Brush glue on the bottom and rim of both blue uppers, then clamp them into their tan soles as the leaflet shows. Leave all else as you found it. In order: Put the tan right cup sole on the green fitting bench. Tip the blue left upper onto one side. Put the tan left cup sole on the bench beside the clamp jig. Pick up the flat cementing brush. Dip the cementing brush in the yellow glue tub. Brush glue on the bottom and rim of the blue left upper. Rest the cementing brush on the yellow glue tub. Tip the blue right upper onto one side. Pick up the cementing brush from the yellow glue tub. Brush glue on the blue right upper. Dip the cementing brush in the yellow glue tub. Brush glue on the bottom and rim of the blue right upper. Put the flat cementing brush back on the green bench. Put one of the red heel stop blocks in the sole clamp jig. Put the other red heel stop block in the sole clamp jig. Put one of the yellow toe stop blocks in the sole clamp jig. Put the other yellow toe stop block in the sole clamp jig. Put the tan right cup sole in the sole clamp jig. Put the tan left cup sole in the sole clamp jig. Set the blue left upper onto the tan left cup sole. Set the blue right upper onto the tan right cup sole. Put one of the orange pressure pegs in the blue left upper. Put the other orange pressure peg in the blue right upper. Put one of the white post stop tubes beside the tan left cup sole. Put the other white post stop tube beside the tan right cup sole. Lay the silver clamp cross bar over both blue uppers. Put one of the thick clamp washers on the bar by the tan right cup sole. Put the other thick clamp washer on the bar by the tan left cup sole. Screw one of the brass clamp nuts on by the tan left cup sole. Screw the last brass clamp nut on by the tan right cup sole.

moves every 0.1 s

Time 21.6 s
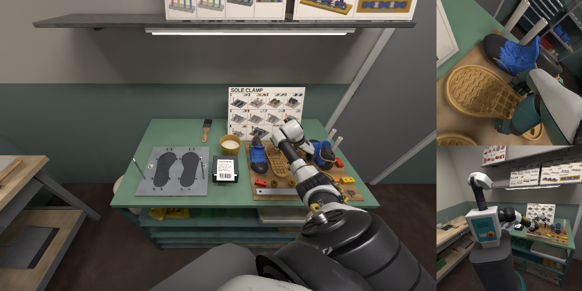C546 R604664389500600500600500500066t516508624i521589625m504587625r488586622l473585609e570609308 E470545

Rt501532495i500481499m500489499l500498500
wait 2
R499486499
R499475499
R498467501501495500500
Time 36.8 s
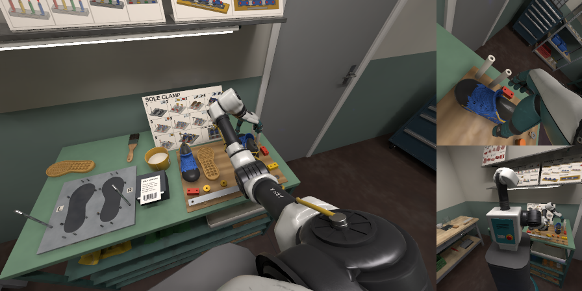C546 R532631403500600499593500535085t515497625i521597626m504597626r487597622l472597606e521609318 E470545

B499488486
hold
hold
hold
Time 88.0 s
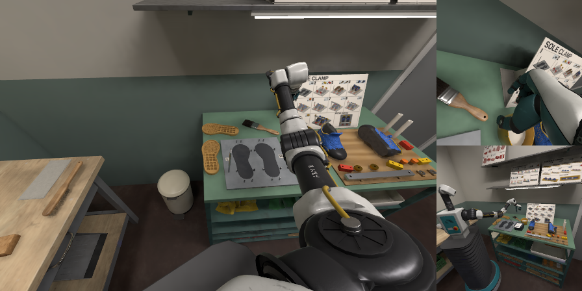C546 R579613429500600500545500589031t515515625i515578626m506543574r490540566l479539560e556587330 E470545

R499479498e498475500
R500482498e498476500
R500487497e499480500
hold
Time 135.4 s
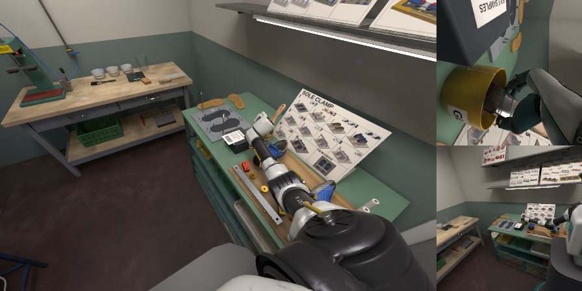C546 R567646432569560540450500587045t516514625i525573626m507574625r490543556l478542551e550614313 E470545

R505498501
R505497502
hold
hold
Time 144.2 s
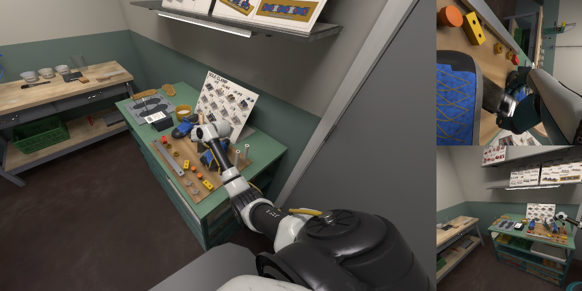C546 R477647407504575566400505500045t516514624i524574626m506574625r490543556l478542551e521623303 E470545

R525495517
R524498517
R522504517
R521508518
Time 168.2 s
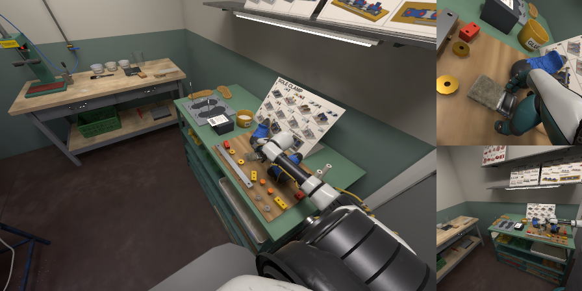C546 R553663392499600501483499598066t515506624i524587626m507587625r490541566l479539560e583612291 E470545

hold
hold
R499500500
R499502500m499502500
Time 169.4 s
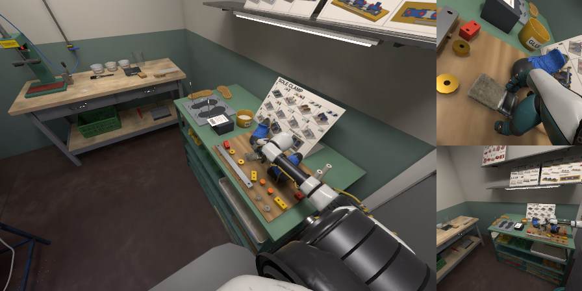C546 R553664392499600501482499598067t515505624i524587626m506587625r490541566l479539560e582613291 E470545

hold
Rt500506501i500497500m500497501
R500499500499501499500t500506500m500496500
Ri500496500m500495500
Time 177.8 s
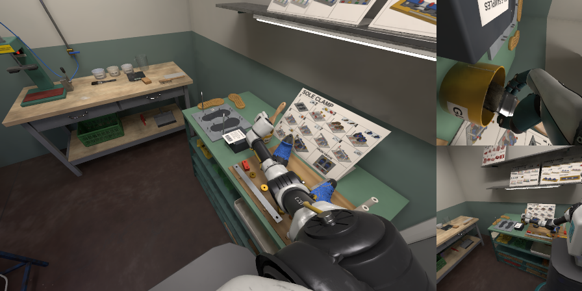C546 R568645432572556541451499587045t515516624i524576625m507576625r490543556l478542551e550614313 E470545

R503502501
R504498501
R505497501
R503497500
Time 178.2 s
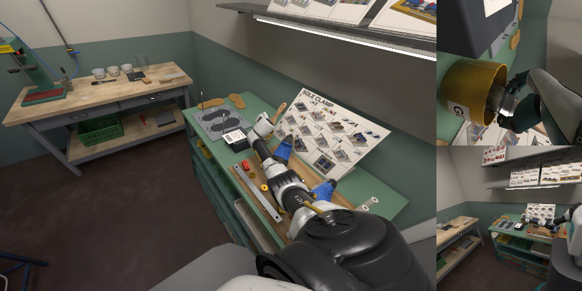C546 R569646433572556541451499587045t515516624i524576625m507576625r490543556l478542551e549613313 E470545

hold
hold
R499489498
R499481498
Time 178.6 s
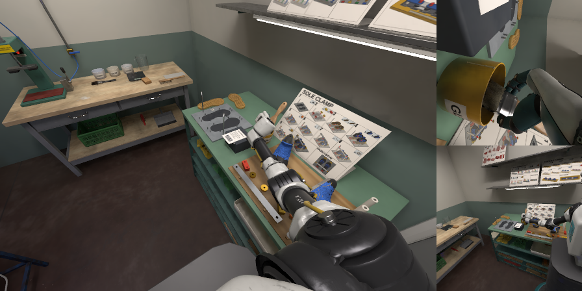C546 R569644433572556541451499587045t515516624i524576625m507576625r490543556l478542551e550613313 E470545

R499476498
R500475498
R500470499
R499466499500499500500
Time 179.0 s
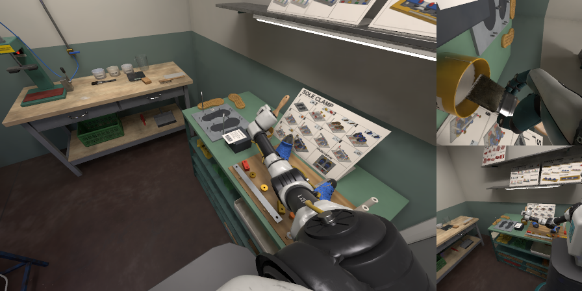C546 R569633433572556542451499587045t515516624i524576625m507576625r490543556l478542551e552612314 E470545

R495467496498496502500
R489472492496491504500
R480481486492483506500
R472489481490477508500
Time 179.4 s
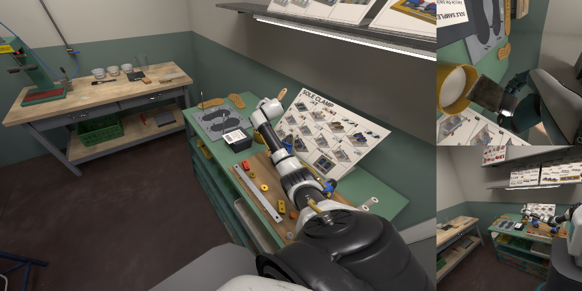C546 R563624430560564548436502577045t515516624i524576625m507576625r490543556l478542551e559610313 E470545

R467493478488473510500
R466494478487471512500
R465494478487470512500
R465494477487469512500
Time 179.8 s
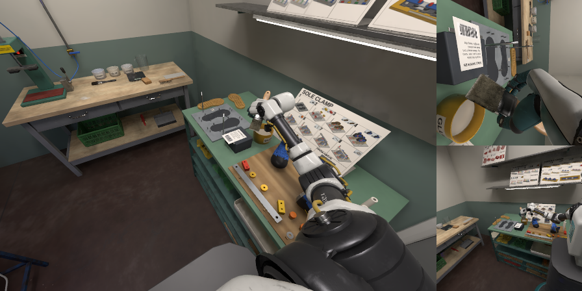C546 R547624422528580554410501544045t515516624i524576626m507576625r490543556l478542551e571604311 E470545

R467494479488472512500
R472494482490476511500
R479495486492482509500
R486496490495487506500
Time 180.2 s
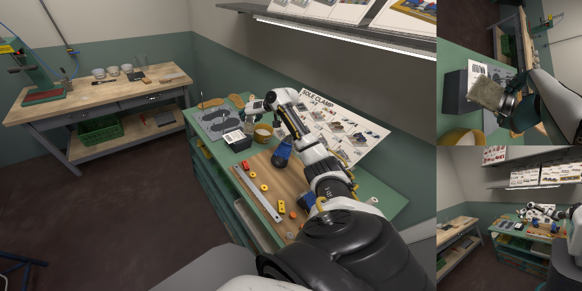C546 R536622415500588547401492515045t515516624i524576625m507576625r490543556l478542551e574599314 E470545

R492497494497493504500
Rt504531492m499484496
hold
hold
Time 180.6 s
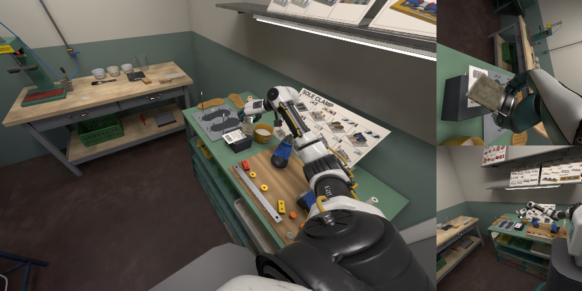C546 R535622414496589546401490511045t516516624i524576626m506576625r490543556l478542551e573598315 E470545

hold
hold
B500501494
Rt501531492m499485495 B499504483
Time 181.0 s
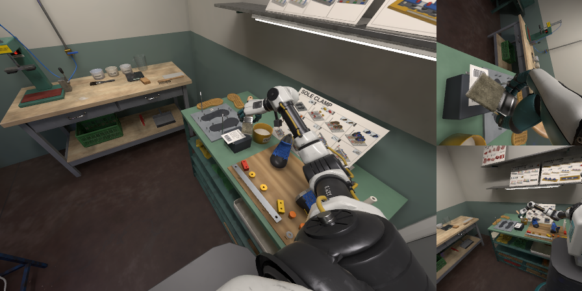C546 R535623414496589546401490511045t517516624i524576626m506576626r490543556l478542551e573598316 E470545

B498507468
B498510455
B498512444
B498514435
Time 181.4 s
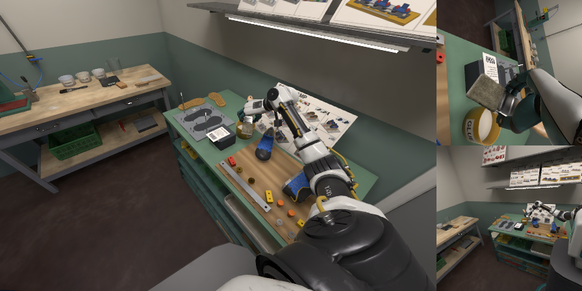C546 R535622414496589546401490511045t516516624i524576626m506576625r490543556l478542551e572598317 E470545

B497515430
R499498499 B497516428
B497516428
Rt500531492 B498515432
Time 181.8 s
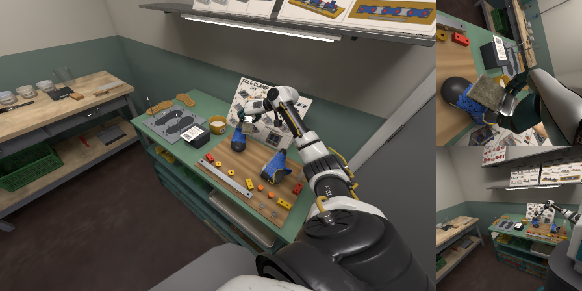C546 R535622414496589546401490511045t516516624i524576625m506576625r490543556l478542551e572598318 E470545

B498513441
B498511450
B498508462
B499505475
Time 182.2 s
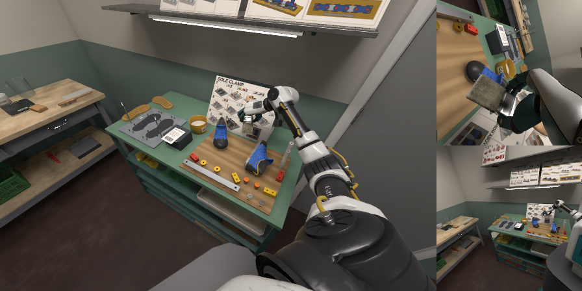C546 R535622414496589546401490511045t515516624i524576625m506576625r490543556l478542551e573598317 E470545

B499502490
hold
hold
hold
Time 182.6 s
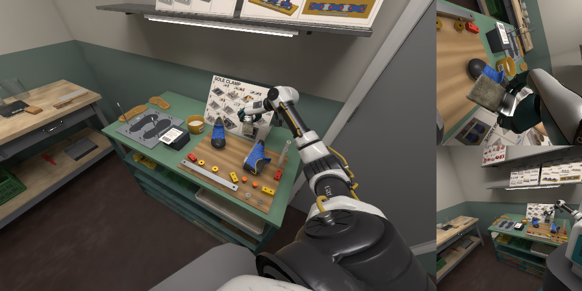C546 R535622414496589546401490511045t515516624i524576625m506576625r490543556l478542551e573598315 E470545

hold
hold
hold
hold
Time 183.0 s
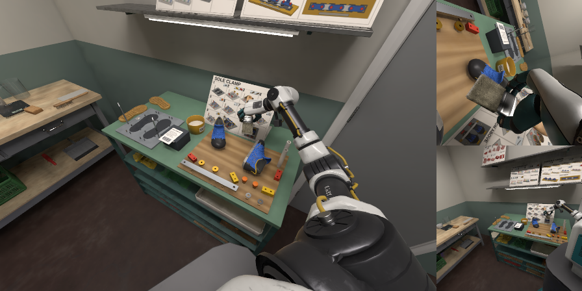C546 R535622414496589546401490511045t515516624i524576625m506576625r490543556l478542551e573598315 E470545

hold
R496503496502496499500
R491509492505491498500
R486517488508485497500
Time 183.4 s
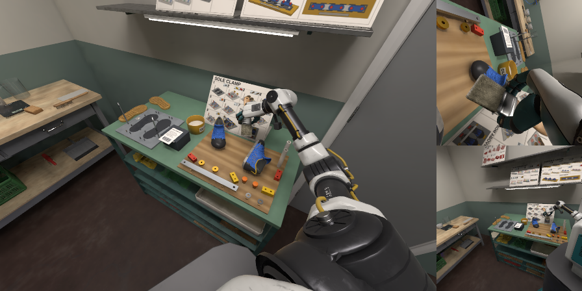C546 R532625412494587549400492502045t515516624i524576625m506576625r490543556l478542551e574599314 E470545

R484522486510481496500
R483524486511479496500
R484522486510480496500
R487517489508485497500
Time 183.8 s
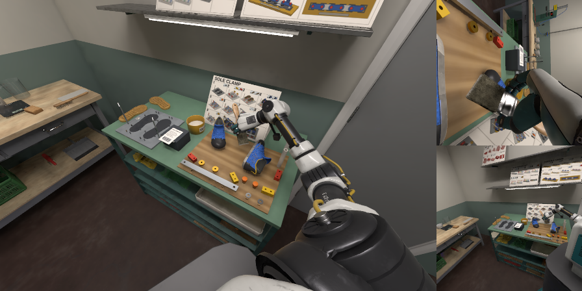C546 R525635408483580558404499473045t515516624i524576625m506576625r490543556l478542551e573603312 E470545

R490512491506489498500
R495505495
R498500497501498499500
hold
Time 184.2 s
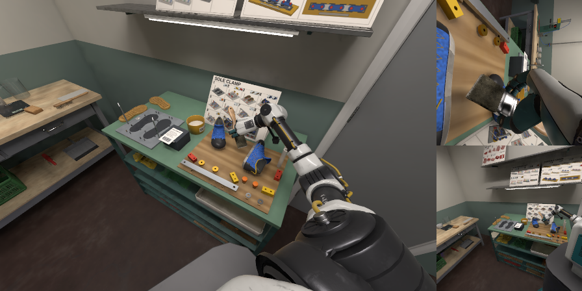C546 R524638406480578560406502466045t515516624i524576625m506576625r490543556l478542551e572605311 E470545

hold
hold
R505499495
R510500491501500500500
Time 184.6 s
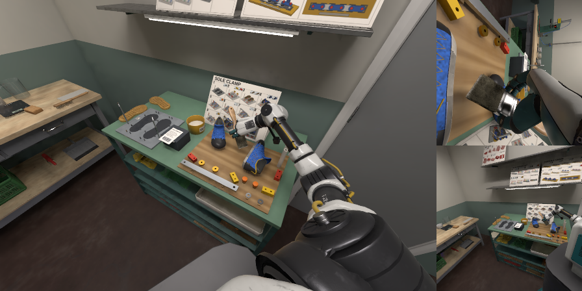C546 R525638405481578560406502466045t514516624i524576625m506576625r490543556l478542551e573605310 E470545

R513501489
R513500489
R513500489501500500500
R513500490
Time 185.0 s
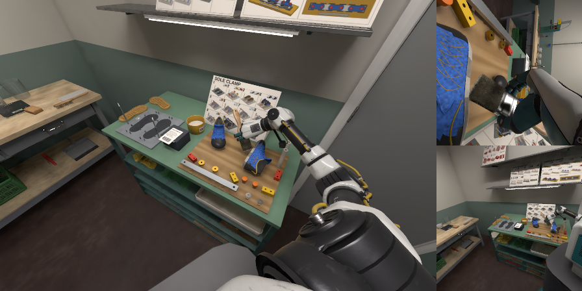C546 R530639401480577561406503466045t514516624i524576626m506576625r490543556l478542551e581601306 E470545

R512500496501499500500
R512499504
R510499511
R509499516
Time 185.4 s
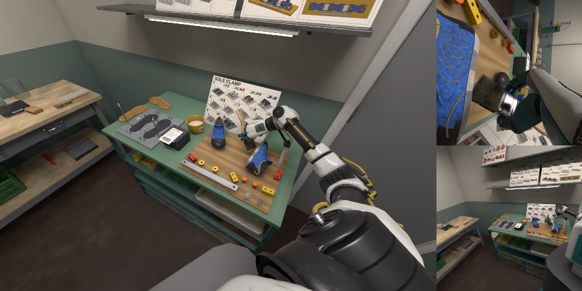C546 R535639404480576561406503466045t514516624i524576625m506576625r490543556l478542551e583599307 E470545

R506499520
R504499523
R508497525
R515495523
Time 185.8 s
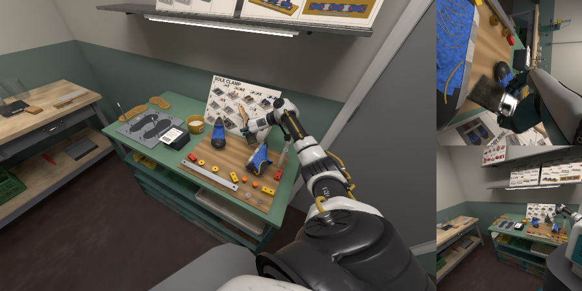C546 R539639414479576561406502465045t514516624i524576625m506576625r490543556l478542551e572599315 E470545

R518494517
R517495509
R514496500
R513496492
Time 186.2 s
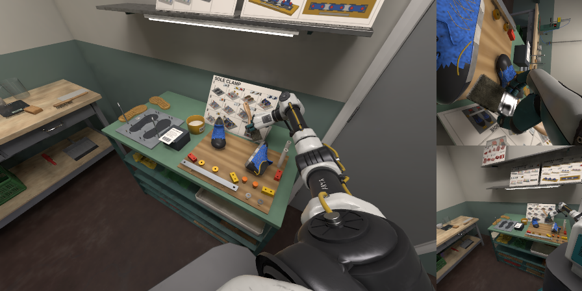C546 R546639418480577561406503465045t514516624i524576625m506576625r490543556l478542551e568594321 E470545

R507494488
R500491486
R492491484
R487494482
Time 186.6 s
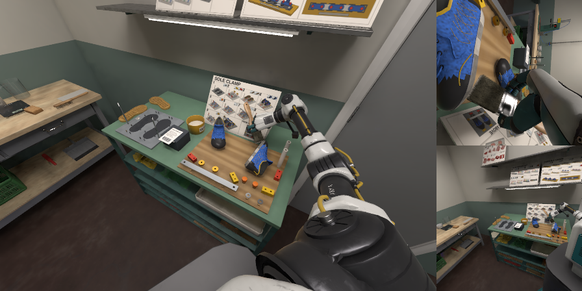C546 R545636413480576561406503466045t512516624i524576625m506577625r490543556l478542551e575595315 E470545

R481496485
R476498486
R473499480t506531492m500484495
R472501471
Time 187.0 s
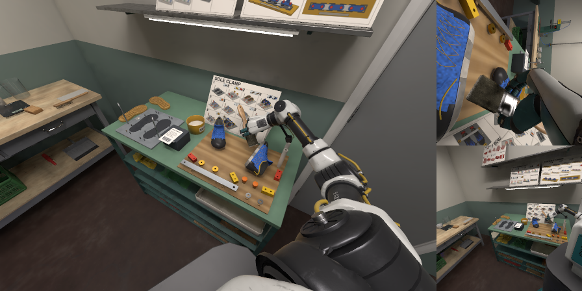C546 R536636405480577561406503466045t514516624i524576626m506576625r490543556l478542551e580598310 E470545

R483500470
R496499478
R509498492
R515497504
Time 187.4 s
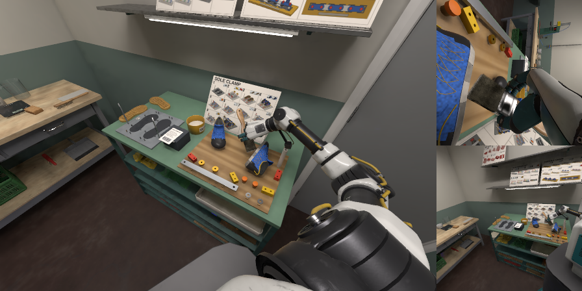C546 R535637399480576561406503466045t515516624i524576626m506576625r490543556l478542551e588595304 E470545

R519497515
R519496522
R515497523
R511498523
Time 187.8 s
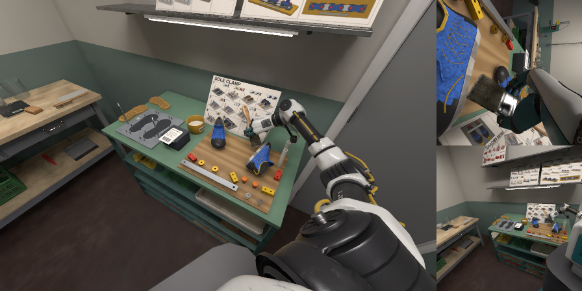C546 R542636408480576561406502466045t515516624i524576626m506576625r490543556l478542551e583596309 E470545

R510501525
R510504525
R511504514
R513501501
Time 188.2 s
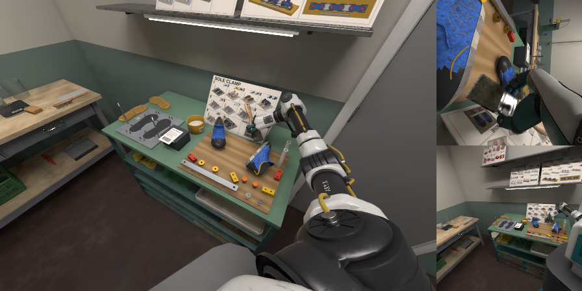C546 R547638416479577561406502465045t515516624i524576626m506576625r490543556l478542551e571595318 E470545

R512496492
R506492488
R496492486
R488493485
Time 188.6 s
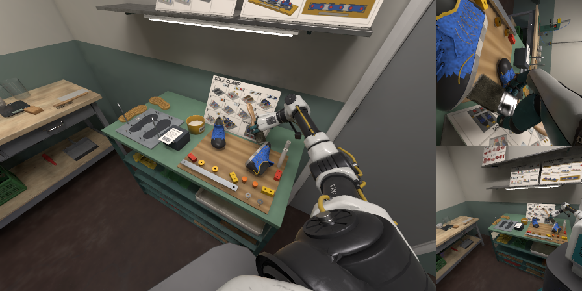C546 R548637412480576561406503466045t515516624i524576626m506576625r490543556l478542551e577595315 E470545

R482493485
R480492485
R480489494
R482486504
